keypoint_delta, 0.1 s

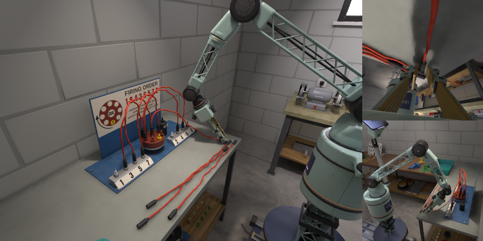R 267 626 981, 59 79 -13, 22 0 98, 27. Base. Camera 661, 1 47 88, 100 -2 0

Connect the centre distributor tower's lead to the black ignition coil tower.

R501504499505500527494500475 B500500500
